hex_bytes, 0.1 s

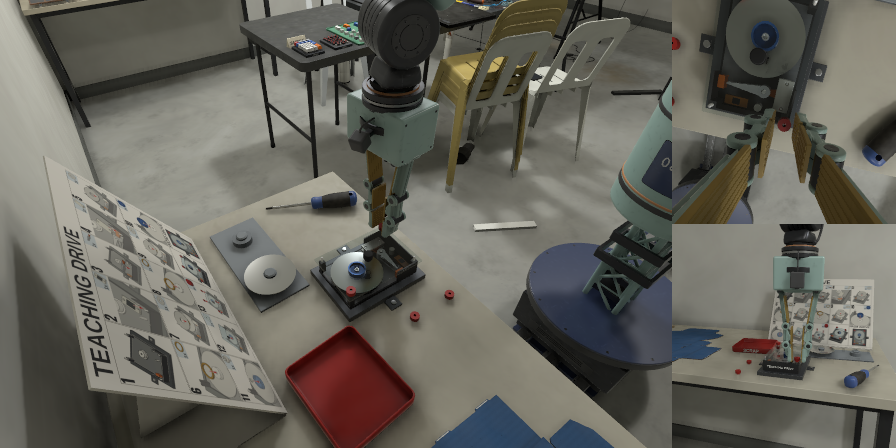R 76 506 555, 0 100 0, -63 0 78, 23. Base. Camera 1360, -2 68 73, 100 3 0

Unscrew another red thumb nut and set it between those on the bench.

80080080080080083EF4A800800800
